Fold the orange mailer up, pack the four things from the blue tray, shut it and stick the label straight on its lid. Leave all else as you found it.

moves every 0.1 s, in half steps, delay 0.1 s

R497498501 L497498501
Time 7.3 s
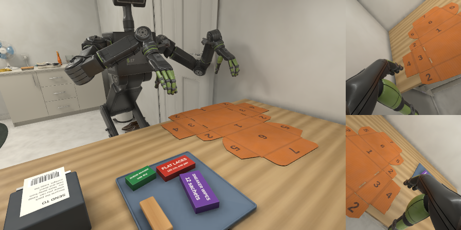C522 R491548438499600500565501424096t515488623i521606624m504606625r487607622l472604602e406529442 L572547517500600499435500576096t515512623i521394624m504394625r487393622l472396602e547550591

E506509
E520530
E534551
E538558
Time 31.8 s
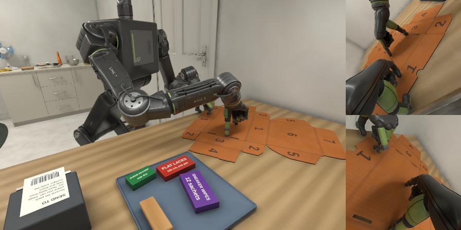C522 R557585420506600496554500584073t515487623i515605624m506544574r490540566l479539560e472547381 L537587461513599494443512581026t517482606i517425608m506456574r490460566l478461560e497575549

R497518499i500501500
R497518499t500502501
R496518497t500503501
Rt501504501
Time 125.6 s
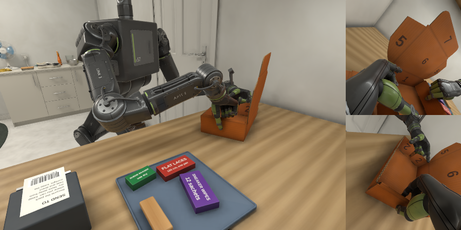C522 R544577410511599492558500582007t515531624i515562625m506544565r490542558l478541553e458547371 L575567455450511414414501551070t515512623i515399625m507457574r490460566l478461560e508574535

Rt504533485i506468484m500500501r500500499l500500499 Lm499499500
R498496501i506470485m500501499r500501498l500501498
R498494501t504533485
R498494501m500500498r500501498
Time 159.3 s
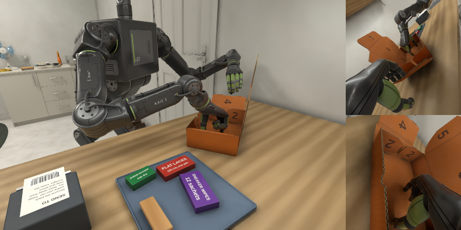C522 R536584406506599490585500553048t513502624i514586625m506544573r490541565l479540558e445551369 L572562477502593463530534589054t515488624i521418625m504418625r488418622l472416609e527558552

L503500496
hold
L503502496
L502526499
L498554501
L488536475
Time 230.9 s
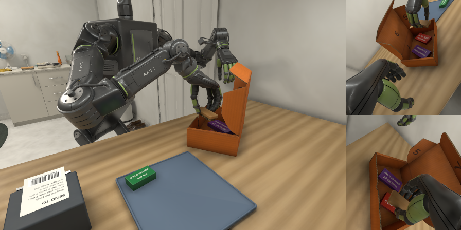C522 R530559409505599491588500548030t515523624i521568626m504568625r488566621l472564609e452541364 L559546473500600500480500598053t515487625i521419626m504419625r488418621l473416609e541534561

R561510575
R556522564
R538542537
R520558515
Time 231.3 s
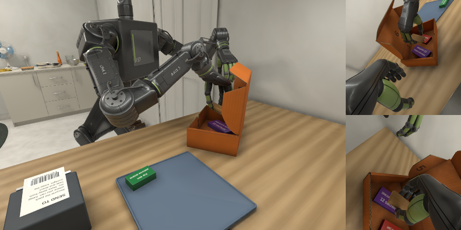C522 R543563424504599490588501548030t515523624i521568626m504568625r487566622l472564609e466545374 L560546473500600500480501598053t515487625i521419626m504419625r488418621l473416609e541534561

R509560500
R505550496
R500526496
hold
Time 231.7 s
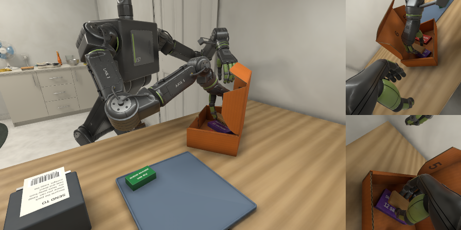C522 R545575425504599490588501548030t515523624i521568626m504568625r487566622l472564609e463549376 L559546473500600499480501598053t515487625i521419626m504419625r488418621l473416609e541534561

R497498499
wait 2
Rt501511498m501495499r500499500
R497498499
R496498497
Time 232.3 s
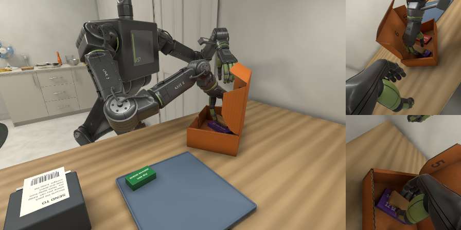C522 R545575425505599490588500548030t515523624i521568626m504568625r487565622l472564609e463549376 L559546473500600499480501598053t515487625i521419626m504419625r488418621l473416609e541534561

hold
hold
hold
R498502501
R498506501
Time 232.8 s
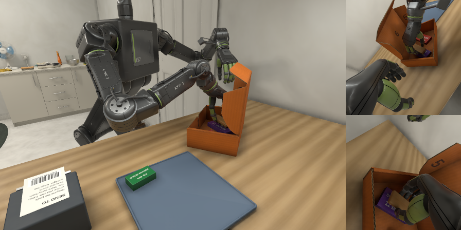C522 R545575424505599490588500548030t515523624i521567626m504568626r487565622l472564609e463549375 L559546473500600499480501598053t515487625i521419626m504419625r488418621l473416609e541534561

R497508499
R499508498
R499510498
R497496499
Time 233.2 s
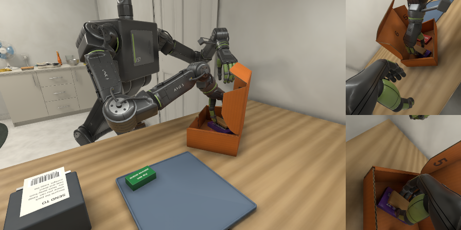C522 R545577425505599491588500548030t515523624i521567626m504568626r487565621l472564609e462550376 L559546473500600499480501598053t515487625i521419626m504419625r488418621l473416609e541534561

hold
hold
hold
hold
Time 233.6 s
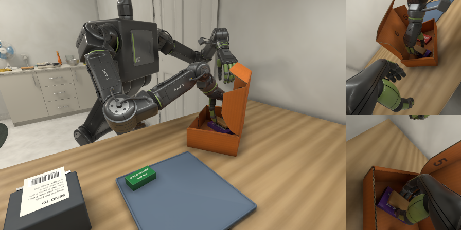C522 R545577424505599490588500548030t515523624i521567626m504568626r487565621l472564609e462550376 L559546473500600499480501598053t515487625i521419626m504419625r488418621l473416609e541534561

hold
Rt500508499i500495499m500497499
Rt500502500i500499500m500499500
Rt500499500i500501500m500501500r500501500l500501500
Rt500497500i500504500m500504500r500504500l500504500
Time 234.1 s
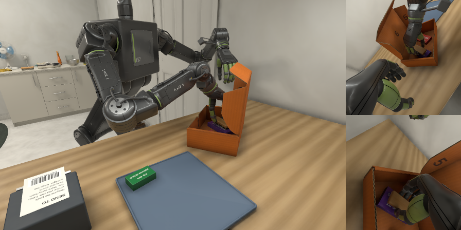C522 R545577424505599490588500548032t515522624i521568626m504568626r487565621l472564609e462550376 L559546473500600499480501598053t515487625i521419626m504419625r488418621l473416609e541534561

Rt500495500i500507500m500507500r500507500l500507500
Rt500495500i500507500r500509500l500511500
Rt500499500i500504500r500507500l500510500
hold
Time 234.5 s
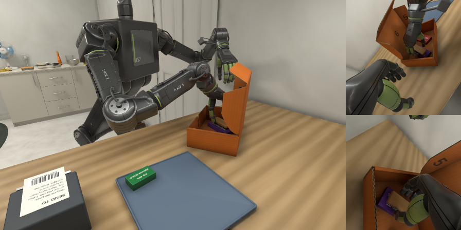C522 R545577424505599490588500548043t515517624i521575626m504575626r487574621l472575609e462550376 L559546473500600499480501598053t515487625i521419626m504419625r488418621l473416609e541534561

Rm500500499
hold
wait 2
R496474502
R494448501500502500500t500494500i500505499m500506500r500506500l501506500
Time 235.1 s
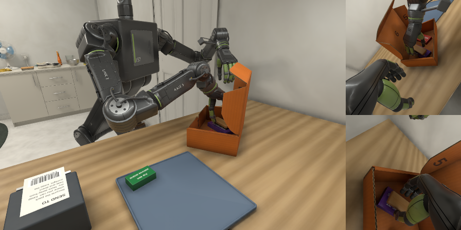C522 R545575425505599490588500547042t515519624i521575626m504575625r487575621l472577609e463549375 L559546473500600499480501598053t515487625i521419626m504419625r488418621l473416609e541534561

R483432493500506500500t500488500i500512499m500513500r500513500l501510500
R472430478502510499500t500488500l501509500
R457452457502520499500
R444480438500530500500
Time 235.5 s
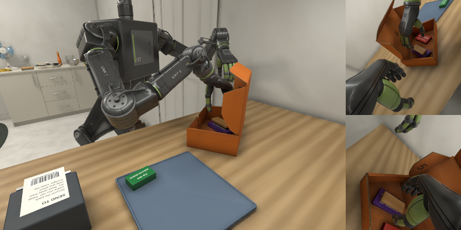C522 R540562420505599491592500539065t515507624i521587625m504587625r487587622l473588609e461545371 L560546473500600499480501598053t515487625i521419626m504419625r488418621l473416609e541534561

R435494429500536500500l500502500
R433496426501536502500
R435498425499536503500
R437498426498536501500
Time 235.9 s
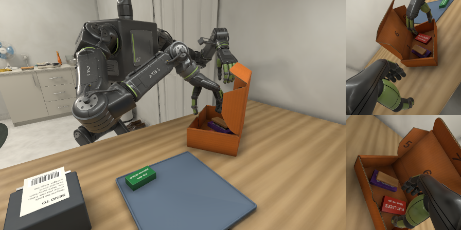C522 R525561403501599490599500513067t515506624i521587625m504588625r487588621l473590609e444543363 L559546473500600499480501598053t515487625i521419626m504419625r488418621l473416609e541534561

R439498425500536500500
R445498422500534500500
R449498418500534500500
R453498416498536501500
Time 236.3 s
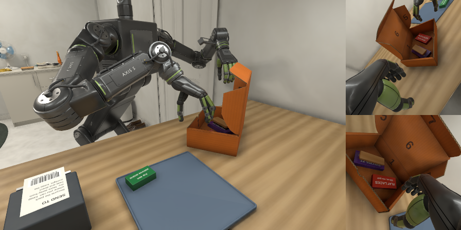C522 R513561386499600490599500485067t515506624i521587625m504588625r487588621l473590609e426537358 L559546473500600499480501598053t515487625i521419626m504419625r488418621l473416609e541534561

R453498416498536501500e432448484
R451498417500534500500
R445498422500534500500
R439500429500536500500
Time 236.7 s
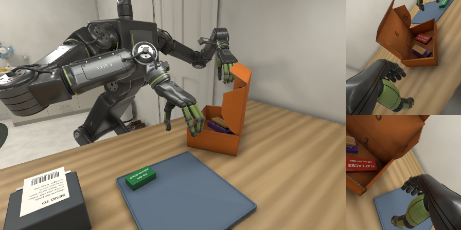C522 R502561368496600491591500459067t515506624i521587625m504588625r487588621l473590609e410523355 L559546473500600500480501598053t515487625i521419626m504419625r488418621l473416609e541534561

R434502437500536500500
R428504444498534501500
R426504449498532501500e466340512
R428502453500532500500e477356522
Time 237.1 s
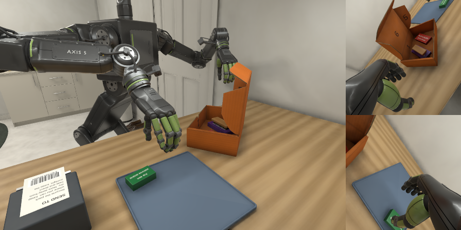C522 R487563354493599492577500436067t515506624i521587625m504588625r487588621l473590609e399495356 L559546473500600500480500598053t515487625i521419626m504419625r488418621l473416609e541534561

R440500463500526500500
R456500474500518500500
R476500487500510500500
hold
